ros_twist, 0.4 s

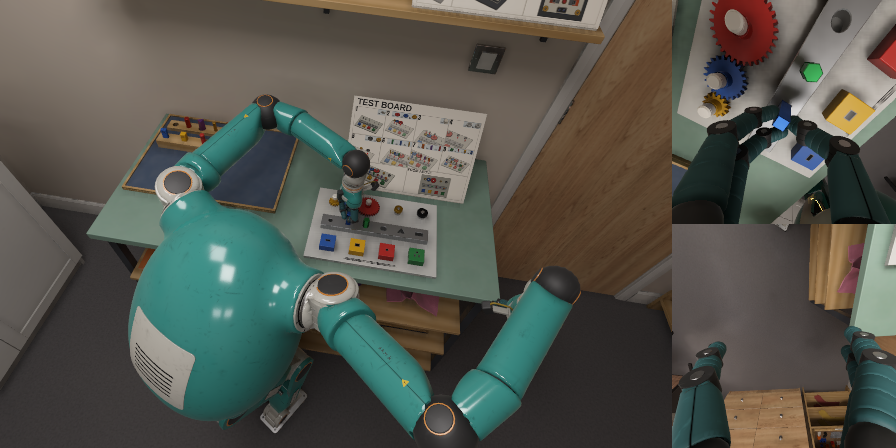R 272 -555 1013, 0 0 -100, 89 46 0, 126, tips 0 -75 146, 12 74 147, -12 74 147. L 427 -47 875, 4 4 -100, -56 -83 -6, 1, tips 0 11 145, 12 -13 147, -12 -2 144. Base. Camera -219 -424 1824, 50 33 -80, 60 -80 5

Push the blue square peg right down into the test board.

right_twist: {linear: {x: 0.000, y: 0.000, z: 0.000}, angular: {x: 0.00, y: 0.00, z: 0.00}}
right_gripper: {position: 0.126}
right_thumb: {thumb_x: 0.000, thumb_y: 0.000, thumb_z: 0.000}
right_index: {index_x: 0.000, index_y: 0.000, index_z: 0.000}
right_middle: {middle_x: 0.000, middle_y: 0.000, middle_z: 0.000}
left_twist: {linear: {x: 0.000, y: -0.001, z: -0.013}, angular: {x: 0.00, y: 0.00, z: 0.00}}
left_gripper: {position: 0.000}
left_thumb: {thumb_x: 0.000, thumb_y: 0.003, thumb_z: 0.003}
left_index: {index_x: 0.000, index_y: 0.003, index_z: -0.002}
left_middle: {middle_x: 0.000, middle_y: 0.000, middle_z: 0.000}
cmd_vel: {linear: {x: 0.000, y: 0.000}, angular: {z: 0.000}}
